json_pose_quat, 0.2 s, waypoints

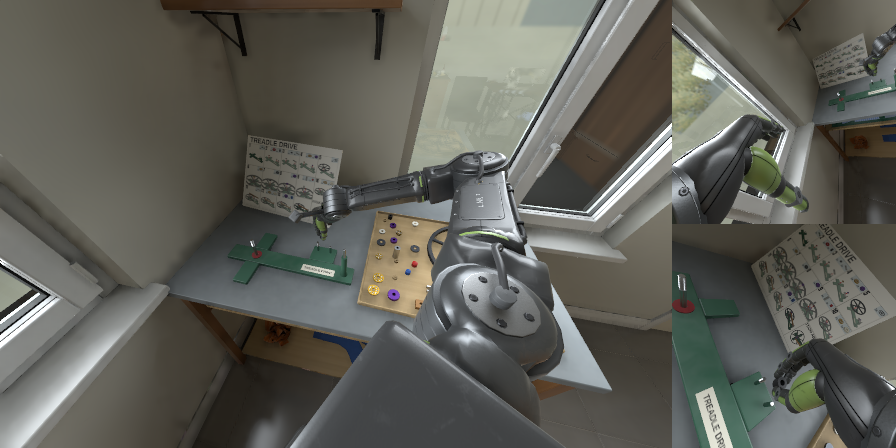R 464 -423 97, -1 -1 -100, 89 -46 0, 9, tips 15 33 124, 23 57 125, 6 57 125, -10 43 56, -22 42 51. L 205 271 500, 24 -11 -97, -87 43 -26, 96, tips 15 12 123, 21 -106 124, 4 -106 125, -13 -107 122, -28 -104 102. Base. Head -48 42. Camera 76 -62 617, 50 -55 -67, -74 -67 0
{"right": {"position": [0.464, -0.423, 0.097], "rotation": [0.003, 0.855, 0.519, -0.005], "gripper": 0.009, "thumb": [0.015, 0.033, 0.124], "index": [0.023, 0.057, 0.125], "middle": [0.006, 0.057, 0.125], "ring": [-0.010, 0.043, 0.056], "little": [-0.022, 0.042, 0.051]}, "left": {"position": [0.205, 0.271, 0.500], "rotation": [0.073, -0.523, 0.842, -0.109], "gripper": 0.096, "thumb": [0.015, 0.012, 0.123], "index": [0.021, -0.106, 0.124], "middle": [0.004, -0.106, 0.125], "ring": [-0.013, -0.107, 0.122], "little": [-0.028, -0.104, 0.102]}, "base": [0.000, 0.000, 0.000], "head": [-0.836, 0.734]}

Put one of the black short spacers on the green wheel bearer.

{"right": {"position": [0.476, -0.411, 0.085], "rotation": [0.002, 0.856, 0.517, -0.006], "gripper": 0.000, "thumb": [0.014, 0.044, 0.121], "index": [0.023, 0.052, 0.124], "middle": [0.006, 0.052, 0.123], "ring": [-0.010, 0.043, 0.055], "little": [-0.022, 0.041, 0.051]}, "left": {"position": [0.205, 0.270, 0.500]}, "base": [-0.001, 0.000, 0.000]}
